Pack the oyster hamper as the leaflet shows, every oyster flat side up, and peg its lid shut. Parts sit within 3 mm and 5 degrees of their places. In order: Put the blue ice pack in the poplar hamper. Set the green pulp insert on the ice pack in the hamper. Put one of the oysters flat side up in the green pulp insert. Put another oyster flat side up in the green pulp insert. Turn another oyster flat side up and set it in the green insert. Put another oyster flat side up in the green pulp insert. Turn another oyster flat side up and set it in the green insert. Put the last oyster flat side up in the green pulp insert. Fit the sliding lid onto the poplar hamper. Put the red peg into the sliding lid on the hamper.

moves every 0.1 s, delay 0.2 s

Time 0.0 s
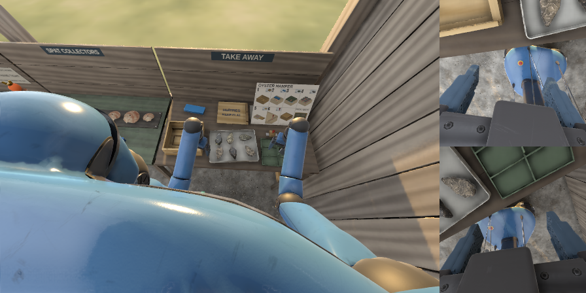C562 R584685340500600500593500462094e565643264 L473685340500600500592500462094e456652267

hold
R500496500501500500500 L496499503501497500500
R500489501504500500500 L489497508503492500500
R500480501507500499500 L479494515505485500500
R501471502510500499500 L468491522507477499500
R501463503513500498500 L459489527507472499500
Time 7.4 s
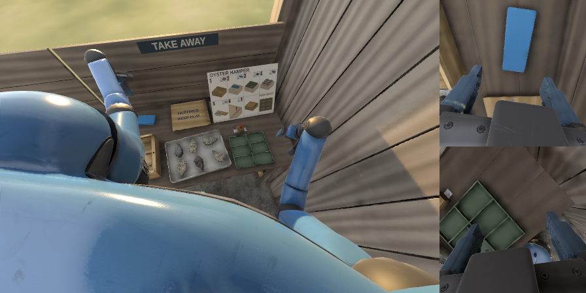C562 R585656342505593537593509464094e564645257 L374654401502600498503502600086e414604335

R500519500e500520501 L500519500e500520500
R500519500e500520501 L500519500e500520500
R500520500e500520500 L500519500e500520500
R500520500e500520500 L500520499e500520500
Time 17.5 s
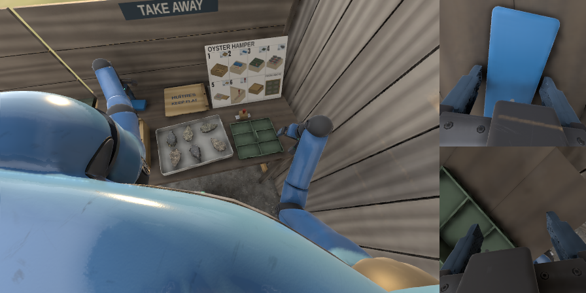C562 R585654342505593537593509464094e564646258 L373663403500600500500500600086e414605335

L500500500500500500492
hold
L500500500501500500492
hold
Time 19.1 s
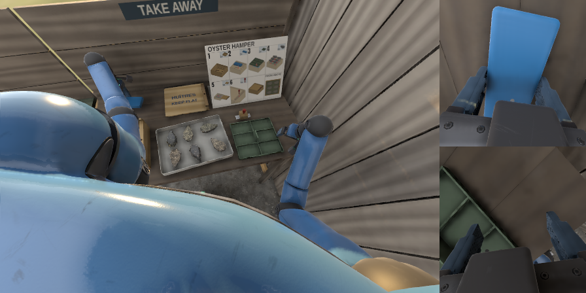C562 R585654342505593537593509464094e564646258 L372655401500600500499500600070e414607333

hold
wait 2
R500498500 L500497500
R500495500e500495500 L500494500e500494500
R500490499e500490499 L500489500e500489500
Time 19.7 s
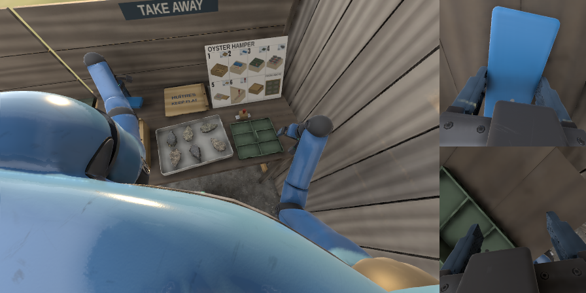C562 R585654342505593537593509464094e564646258 L372655401500600500500500600070e414607333

R500485499e500485499 L500484499e500484500
R500481499e500481500 L500479499e500481500
R500476500e500479501 L500475499e500478500
R501473499e501478503 L500472500e500478501
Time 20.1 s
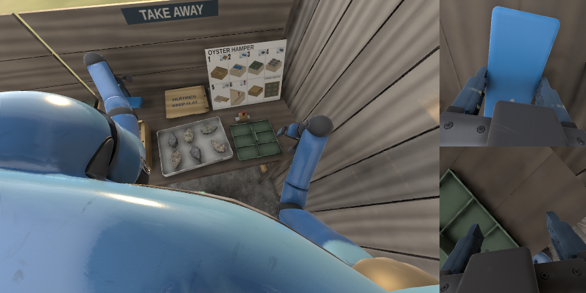C562 R585653342505593537593509464094e564647258 L372655401500600500500500600070e414608333

R501476499e501479502 L500474500e500479501
R500480500e500480500 L501478499e500480500
R500480500e500479500 L501479499e500479500
R500479499e500479500 L500479500e500478500
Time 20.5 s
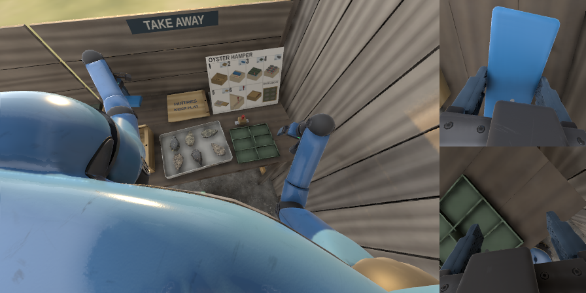C562 R585652342505593537593509464094e565646259 L372653401500600500500500600070e414607334

R500479499e500479500 L500478500e500479500
R500480500e500480500 L500479499e500480500
R500479500e500480500 L500478499e500480500
R500480499e500480499 L500479499e500480500
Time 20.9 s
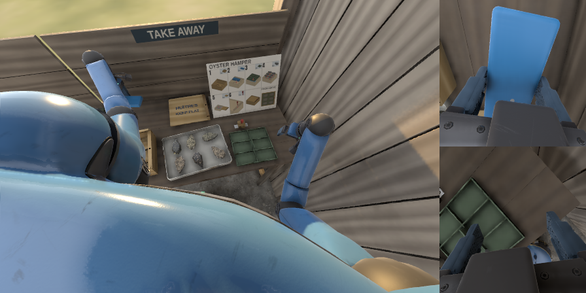C562 R585652342505593537593509464094e565646259 L372653401500600500500500600070e414608334

R500480499e500480499 L500479500e500479500
R501480500e500480500 L501479500e500479500
R501479500e500479500 L501478500e500479500
R500479499e500479500 L500478499e500479500
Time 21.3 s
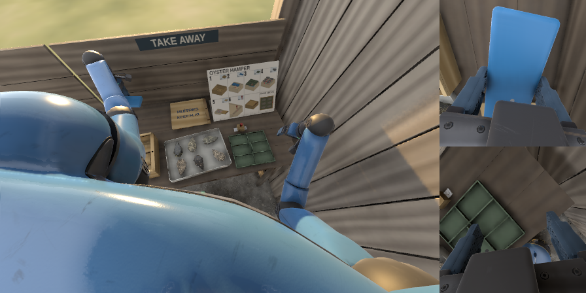C562 R585652342505593537593509464094e565647258 L372654401500600500500500600070e414608333

R500479499e500480500 L500478499e500479500
R500479499e500480500 L500478499e500479500
R500479500e500479500 L500478500e500479500
R500480500e500479500 L500479500e500479500
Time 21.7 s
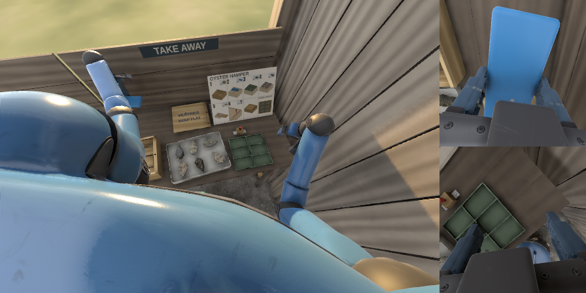C562 R585652342505593537593509464094e565647258 L372654401500600500500500600070e414608333

R500480500e500480499 L500479500e500479500
R500482499e500480498 L500481499e500480500
R501486499e499482496 L500485499e500482500
R501492499e499489498 L501491499e500489500
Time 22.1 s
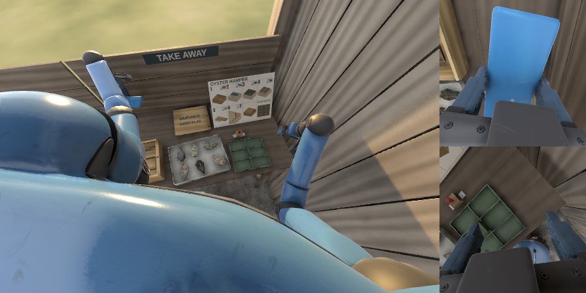C562 R585652342505593537593509464094e565647258 L372654401500600500500500600070e414608333

L501495500
R500499500
hold
L500498500
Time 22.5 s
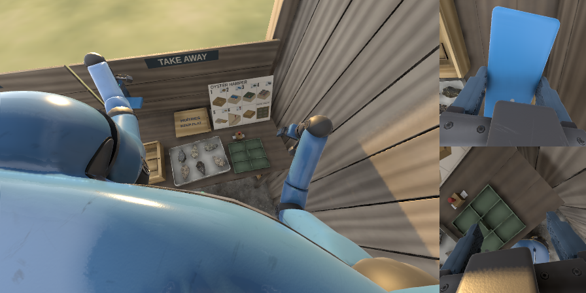C562 R585654342505593537593509464094e564646258 L372655401500600500500500600070e414607333

hold
L500499497
L501502491500499500500
L502506484
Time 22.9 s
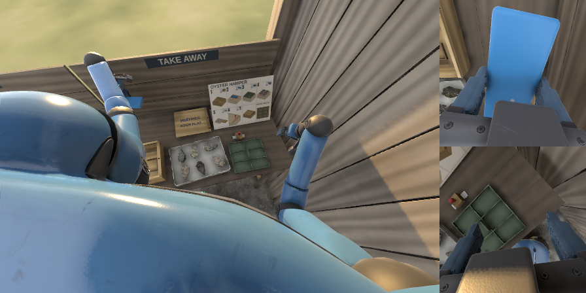C562 R585654342505593537593509464094e564646257 L372655401500600500500500600070e414607333

L503510474500499501500
L504514465501498501500
L505519456502497501500
L506521450502497501500
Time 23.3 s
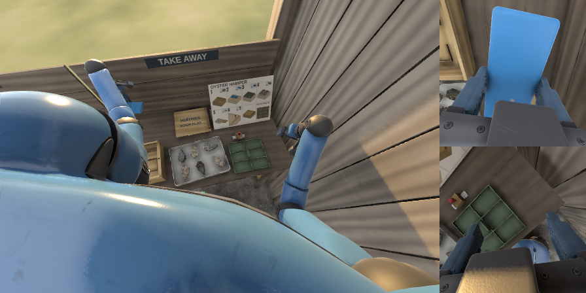C563 R585654342505593537593509464094e564646257 L373659392499600501498499600070e416615328

L507522447502496502500
L507521447502496502500
L507521447501496501500
L508521447501495500500
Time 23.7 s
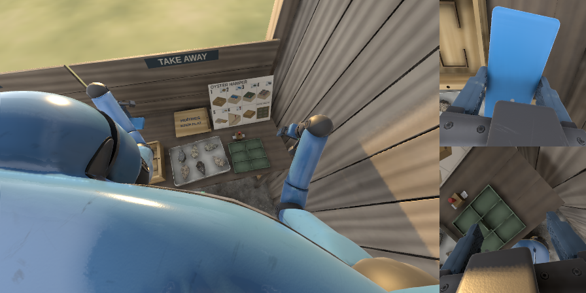C562 R585654342505593537593509464094e565646258 L375668373497600504493496600070e423634310

L508522446500494500500
L508521447498494499500
L508521451497494498500
L508521458497494497500
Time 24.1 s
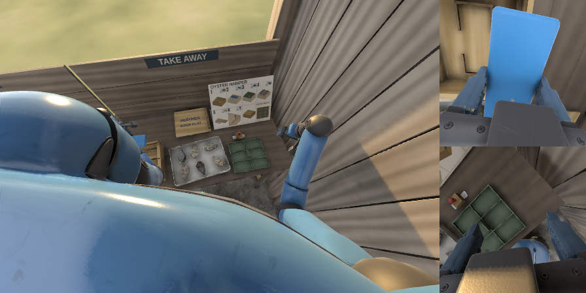C562 R585654342505593537593509464094e564646258 L378678350496600506486494599070e432645291

L506520469497496497500
L504518480498497498500
L502514490
L501510497499500500500
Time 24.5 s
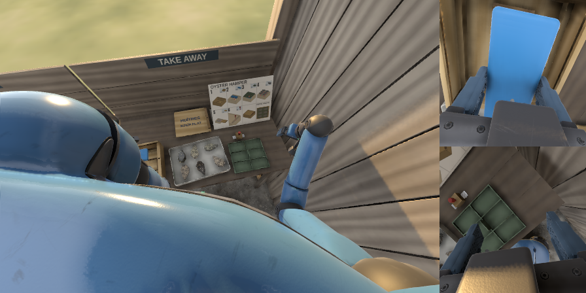C562 R585654342505593537593509464094e564646258 L381688330500600501478499597070e440650280

L500505500
L501501500
hold
hold
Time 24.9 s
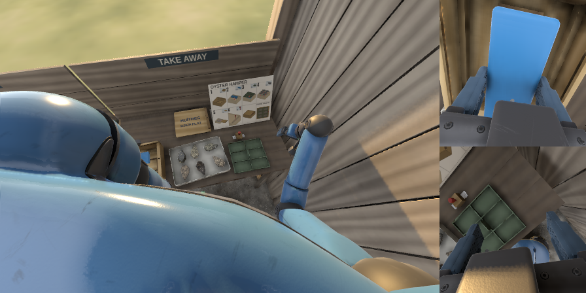C562 R585654342505593537593509464094e564646258 L382692329500600500477500597070e442650278

hold
L500500500
L500506500500500499500
L501514500501500498500
L502525500501500496500
L503533499501500495500
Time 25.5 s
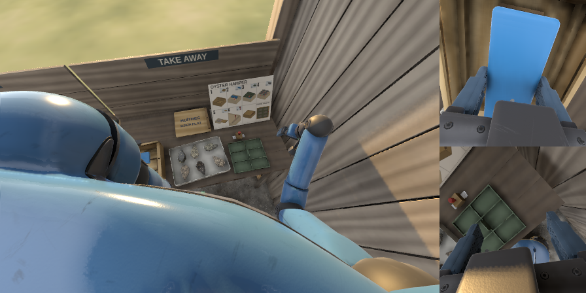C562 R585654342505593537593509464094e564646258 L382694329501600500477500597070e442650278

L502533499501500496500
L501529500501500498500
L501522500501500499500
L500514500
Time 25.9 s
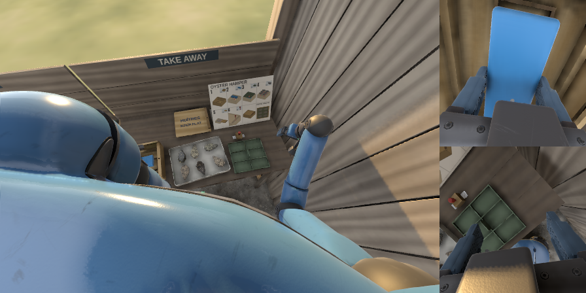C562 R585654342505593537593509464094e564646258 L383705329506600501477500597070e441650278

L496507499
L493503498500500501500
L495502498499500503500
L499503499499500504500
